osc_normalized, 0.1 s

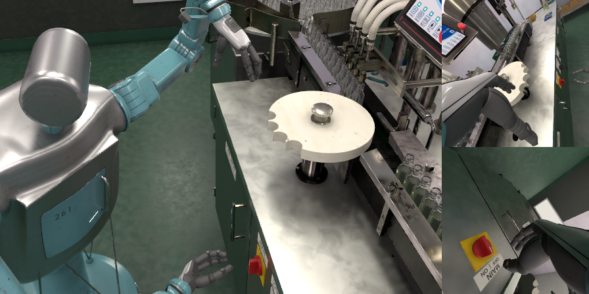R 485 191 642, 59 80 11, -74 59 -31, 31, tips 15 23 125, 21 70 125, 4 69 125. L 325 465 1046, 0 0 -100, -100 0 0, 96, tips 15 12 123, 21 -106 124, 4 -106 125. Camera 915 -480 1690, -43 65 -63, 83 56 1

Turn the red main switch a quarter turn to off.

[0.025, 0.034, -0.061, 0.048, 0.110, -0.108, 0.35, 0.000, 0.000, 0.000, 0.000, 0.000, 0.000, 0.000, 0.000, 0.000, 0.000, 0.000, 0.000, 0.000, 0.000, 0.000, -1.00, 0.000, 0.000, 0.000, 0.000, 0.000, 0.000, 0.000, 0.000, 0.000]
